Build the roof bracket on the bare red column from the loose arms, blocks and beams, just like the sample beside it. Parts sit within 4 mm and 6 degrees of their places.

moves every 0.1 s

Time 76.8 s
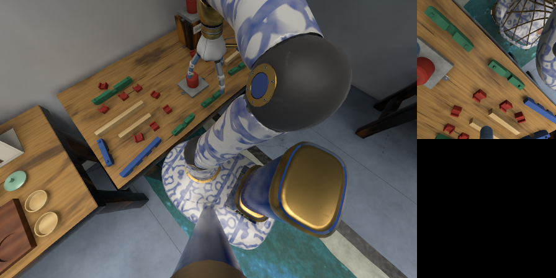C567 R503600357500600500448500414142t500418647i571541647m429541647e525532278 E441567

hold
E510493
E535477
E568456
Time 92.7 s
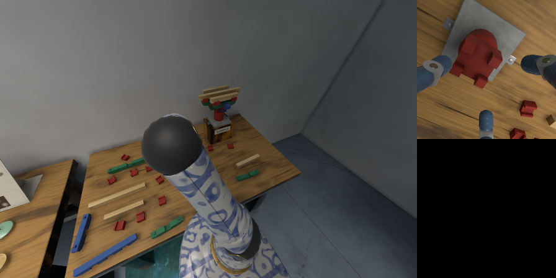C545 R480657352503600503409504459082t500451647i543524647m457524646e488543288 E476545

R468504448500498497500
R468512448501498497500e494499470
R469517448501498497500e488503471
R469520449500497498500e485507473
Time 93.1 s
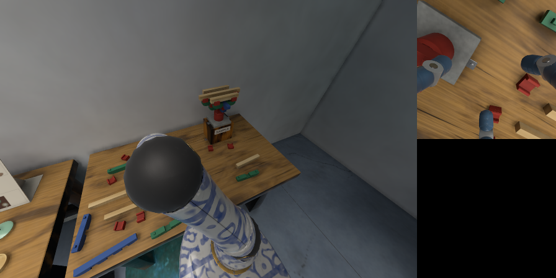C545 R467661330508600505410509457082t500451647i543524647m457524646e487542275 E476545

R470523451500497498500e483510476
R470525451500497498500e481513475
R471526451500498498500e479515474
R471527453500498499500e479518474
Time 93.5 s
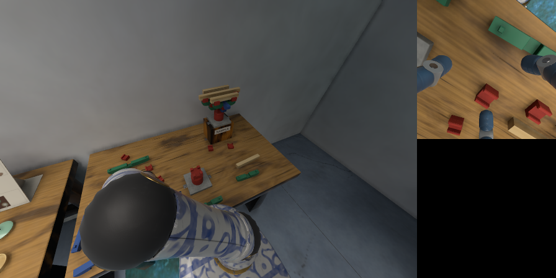C545 R454671309512599507413513453082t500451647i543524647m457524646e479547263 E476545

R474525458500498499500
R478524463
R484521474500499500500
R490518485
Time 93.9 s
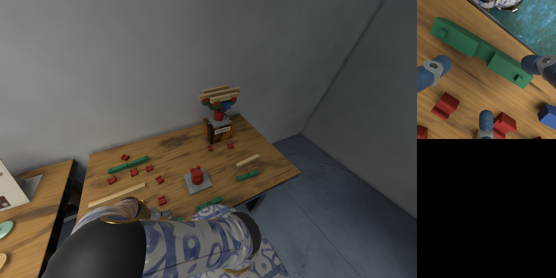C545 R446681293513599508414516452082t500451647i543524647m457524646e471554254 E476545

R495510494
R499503498
hold
hold
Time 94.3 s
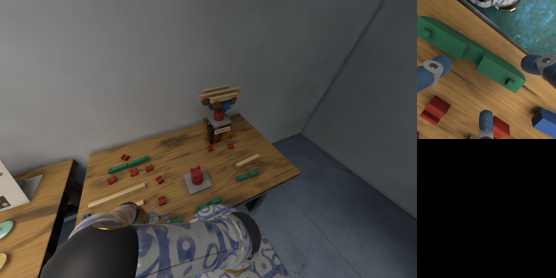C545 R444684291513599508414515452082t500451647i543524647m457524646e470556253 E476545

R502502500t500503500i497499500m503499500
R504503499t500508500i493496500m508496500
R503503499t500512500i489494500m511494500
R501505499t500512500i490494500m510494500
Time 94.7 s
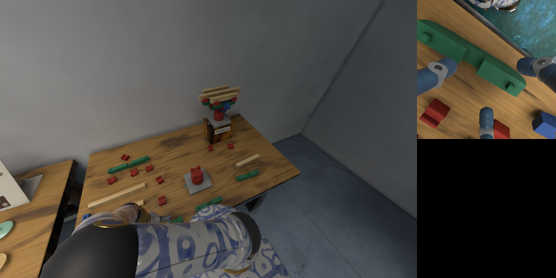C545 R445685291513599508414515452068t500458647i537521647m464521646e469556254 E476545

R500513500t500512500i489494500m510494500
R500520501t500513500i489494500m510494500
R500521501t500513500i489494500m510494500
R501517500t500512500i489494500m510494500e488512502
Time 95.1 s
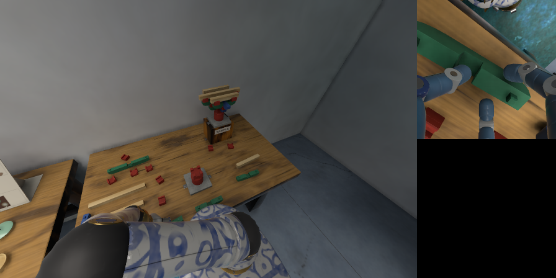C545 R445692291513599508414515452038t500475647i524514647m476514647e464560255 E476545

R501509499t500506500i495497500m509495500
R500503500t500504500i495497500m505498500
Rt500502499i498499499m502499499
Rt500506498i493496497m506497497
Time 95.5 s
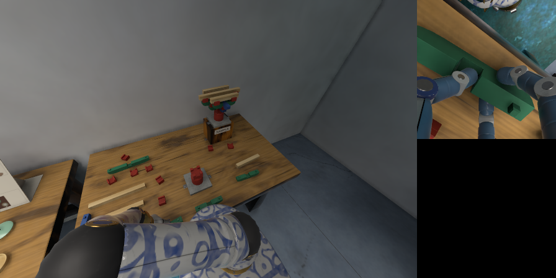C545 R445695291513599508414515452026t500480647i519511647m481511647e463562255 E476545

Rt500509496i490494495m510495495
Rt500510496i488493494m511494494
Ri489494495
Rt500507497i489495495
R500498500i488496495
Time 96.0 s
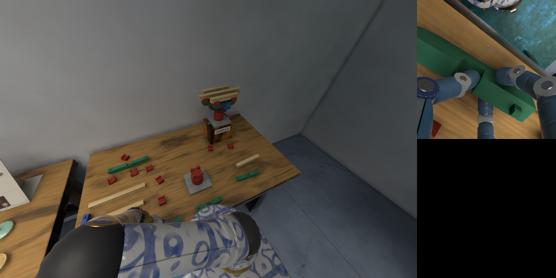C545 R445695291513599508414515452022t500483646i518509646m482509646e463562255 E476545

R500486500
R501473502
R508461514500501500500m511497496
R515456529
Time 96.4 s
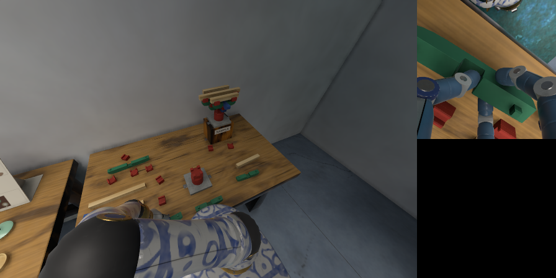C545 R447685294513599508414515452021t500484646i517509646m482509646e470555256 E476545

R521459541500502499500e525476517
R524464547500502499500e520481520
R526469550500502499500e516485523
R528472553500502499500e514488524
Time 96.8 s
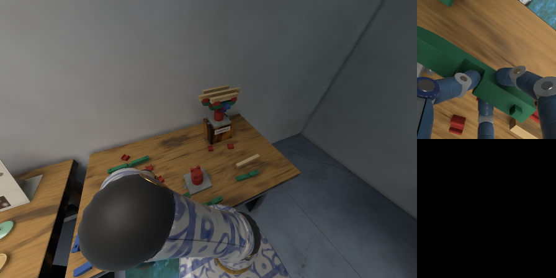C545 R457668315513599506412514454021t500484646i517509646m482509646e479546264 E476545

R529474555501502499500e511492525
R529477556501502499500e508495525
R529481556501502499500e502499526
R529485556501502499500i488496494m512497495e498502528
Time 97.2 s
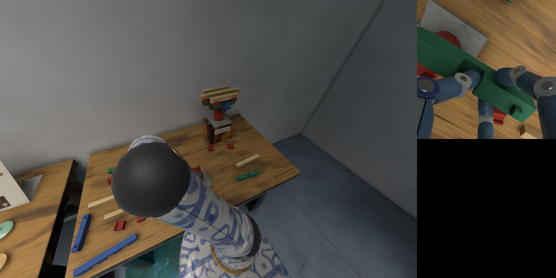C545 R469659338513599506411514457021t500484646i517509646m482509646e483544276 E476545

R527490553501502499500e494505529
R524496547e493508528
R517505531501501499500e491509522
R509512516e491509515
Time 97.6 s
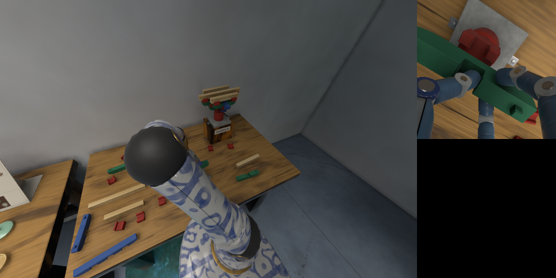C545 R478659355514599506410515459021t500484646i517510646m482510646e481546287 E476545

R503510506e494505507
Re497502502
hold
Rt500505498i487497495m512497495
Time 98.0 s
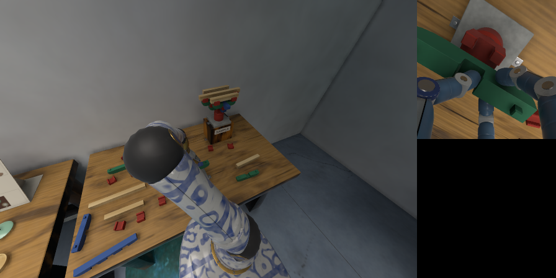C545 R478661356514599506410515459021t500484646i517510646m482510646e479548289 E476545

R500500500
R501503500
R502507499501500501500t500504498m512498495
R501508499
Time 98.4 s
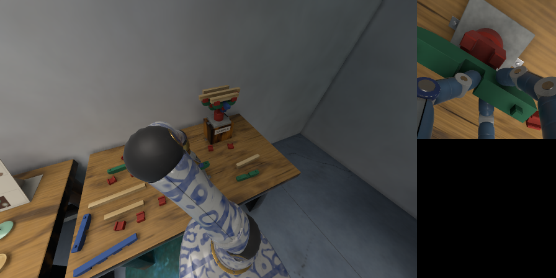C545 R478663355513599507410515459022t500484646i517510646m482510646e479548290 E476545

R500507500
R500508500
R500509500
R500507500
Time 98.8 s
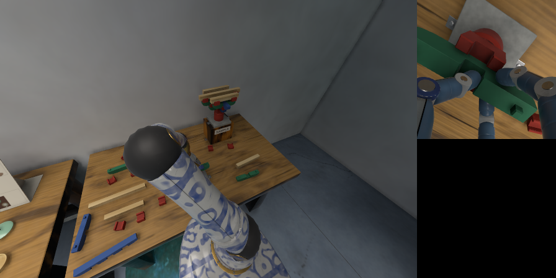C545 R478666355513599507410515459022t500484645i517510646m482510646e478549291 E476545

R500505500
hold
hold
R501501501t500503499i490498497m509498497
R502501501t500501500i497499499m503499499
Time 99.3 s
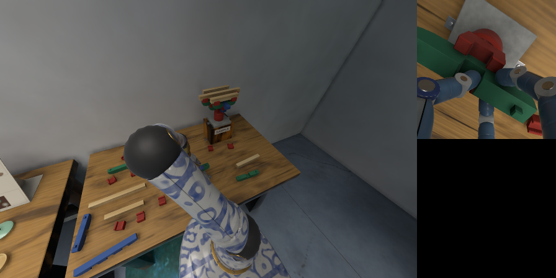C545 R478667356513599507410515459022t500484646i517510646m482510646e477550292 E476545

R502501501t500499500i501500500m499500500
Rt500499500i501500500m499501500
R501500501t500498500i502501500m499501500
R501497500t500497500i503501500m498502500
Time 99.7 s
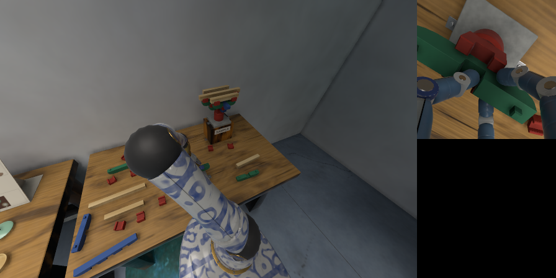C545 R479667356513599507410515459026t500482646i519511646m480511646e478550292 E476545

R501486500t500492500i506503500m495503500
R499472498500501500500t500487500i510506500m490506500e509491485
R489462490500505499500t500485501i511507501m489507501e509489475
R477461481501510497500i508504501m493504501
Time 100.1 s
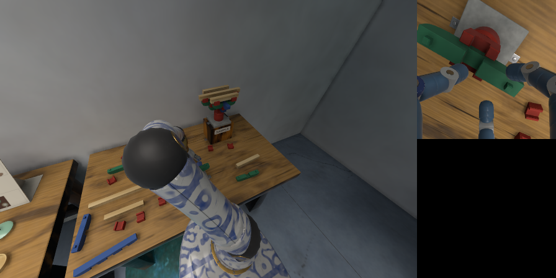C545 R476654353514599507408516463051t500467647i529517646m470517647e481546286 E476545

R464475469501519495500m497502500
R455492460501526493500t500498500
R450505457500530491500e461527469
R449510457500532491500e458534474
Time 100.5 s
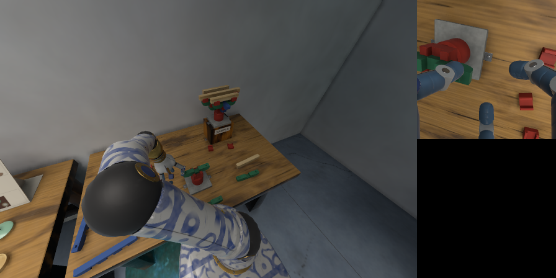C545 R458651336526596501404526500056t500464647i531518647m469518646e473550272 E476545

R449514457499533492500e461537481
R450517456497535492500e464538489
R451520457496535492500e467538496
R452522458495535493500e471536502
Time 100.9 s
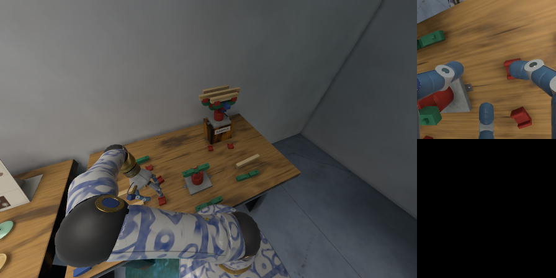C545 R437658318535592483419538544056t500464647i531518647m469518646e458566266 E476545

R453523458494535494500e476535505
R453524459493535495500e480532508
R454525459492534496500e483529509
R455525459492532497500e486526507
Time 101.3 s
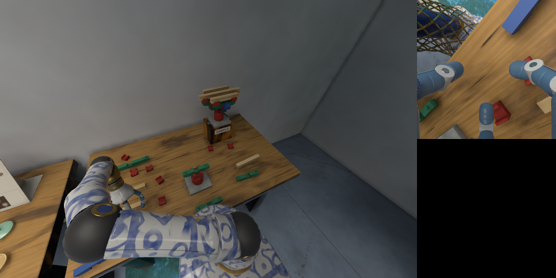C545 R418668299529587459452550572056t500464647i531518647m469518646e449580268 E476545

R458525462493529498500
R463523467494525499500
R472519474495519500500
R481516482496512501500
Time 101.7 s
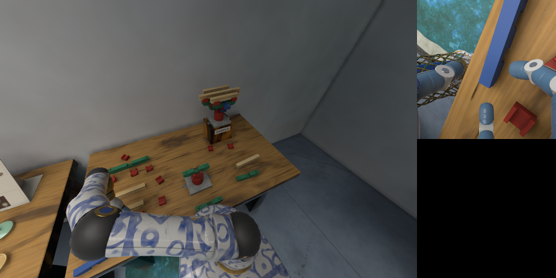C545 R404676286517583446477556580056t500464647i531518647m469518646e445588269 E476545

R490509491498506501500
R496504497
hold
R500500500
hold
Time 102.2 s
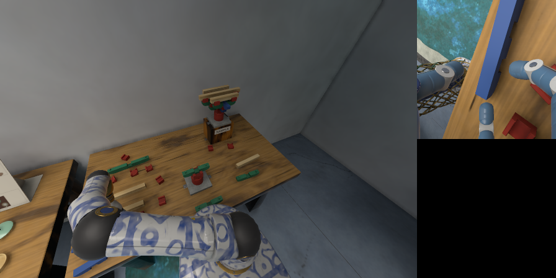C545 R402678285515582445480557580056t500464647i531518647m469518646e445589269 E476545

B502505500
B505515500
B508526501
B510535501
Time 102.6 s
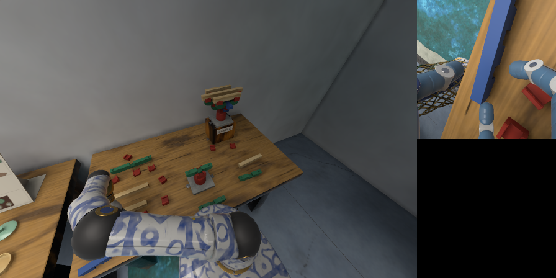C545 R402678285514582445480557580056t500464647i531518647m469518646e444589269 E476545

B512542502
B514547502
B515549502
B516550501
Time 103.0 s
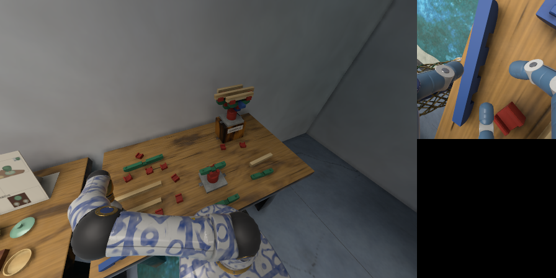C545 R402678285514582445480557580056t500464647i531518647m469518646e444589269 E476545

B514546501
B512541501
B510535501
B508525501
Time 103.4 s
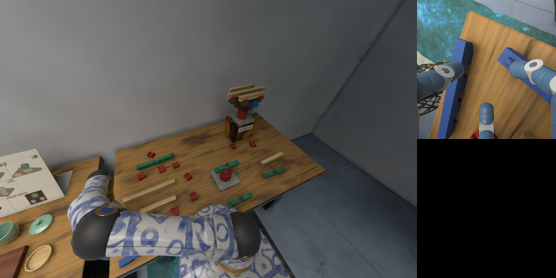C545 R402678285514582445480557580056t500464647i531518647m469518646e445589270 E476545

B504514501
hold
hold
hold
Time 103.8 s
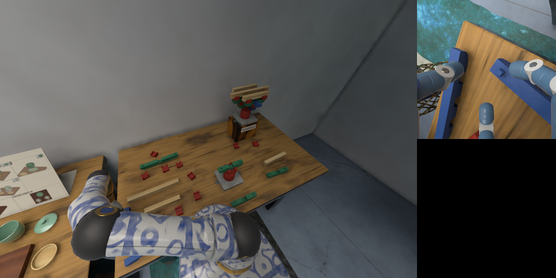C545 R402678285514582445480557580056t500464647i531518647m469518646e445589270 E476545

hold
R501519498t500506500i495498500m505497500
R502537496t500512500i490495500m509495500
R501538497t500512500i489494500m510494500
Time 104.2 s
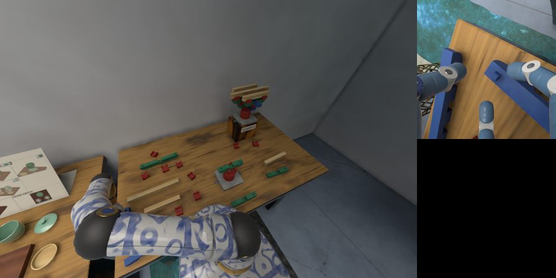C545 R402683284514582445480557579051t500467647i529517647m471517647e443593270 E476545

R501528499t500512500i489494500m510494500e495518501
R501515501t500506500i495497500m509495500
Rt500505500i495497500m504498500
Rt500502499i498499499
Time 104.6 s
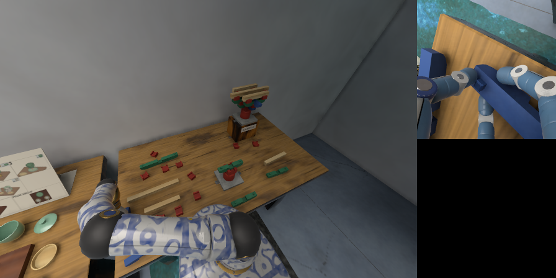C545 R402693284514582445480557579026t500480647i519510647m481510647e442598271 E476545

R500500500t500505498i493497497m505498497
Rt500506497i492496496m508497496
hold
hold
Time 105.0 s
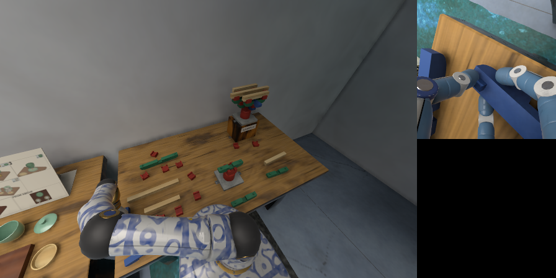C545 R402693284514582445480557580024t500482646i518510646m482510646e442598270 E476545

R500485500
R503471502i492497497
R519462509t500502500e509470495
R536461518500499500500t500502499i491497496m508496496e512466496
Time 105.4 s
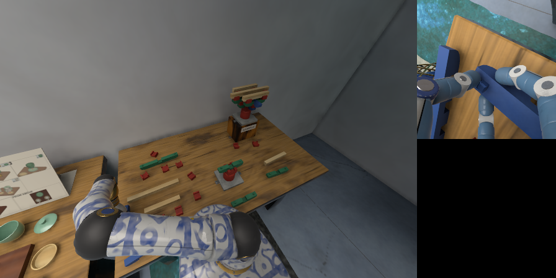C545 R406684285514582445480557580022t500484645i518509646m482510646e444590269 E476545

R550466524499498500500t500503499i490497496m509496496e514466500
R556474527499498499500t500504498i489497495m510496495e513471505
R559479529499498499500i488497495m511496495e512475509
R559481529500497499500e512478511
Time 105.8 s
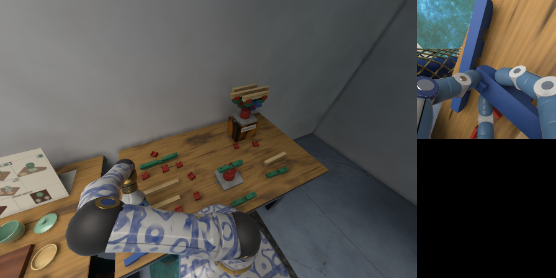C545 R428672297514582444478557579022t500484645i517509646m482510646e450577271 E476545

R559482529500497498500e512481513
R559482529500497498500e511483515
R560482529500497499500e511484518
R560482529500497499500e511486520
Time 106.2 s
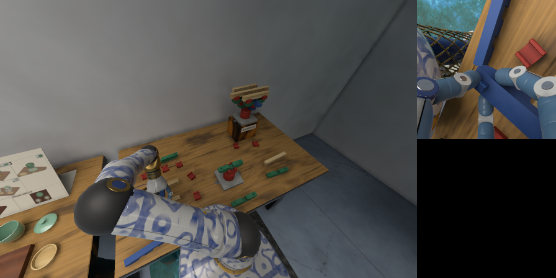C545 R452664309515582445475557578022t500484645i517509646m482510646e455568277 E476545

R560483530500497498500e511489522
R560484530500497498500e511491525
R561486530500497498500e511493527
R561486530500497499500e511495530
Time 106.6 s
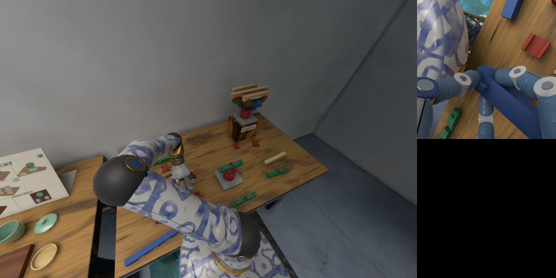C545 R474658320517582445474557577022t500484645i517509646m482510646e461563287 E476545

R560488529500497499500e512497532
R561489530500497499500i488497495m512497495e513499534
R561491531500497498500e514502537
R561492531500497498500e516504539
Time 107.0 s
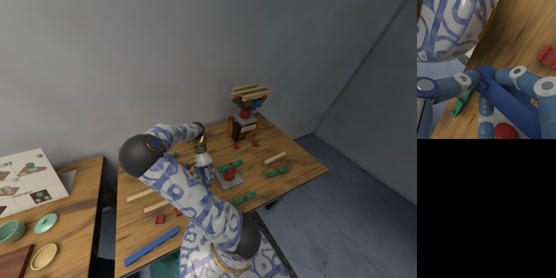C545 R499654333519582445471558576022t500484645i517510646m482510646e467562302 E476545

R562494531500497499500e518506540
R562495530e520509540
R558497528500498499500e521510538
R551500525e521510534
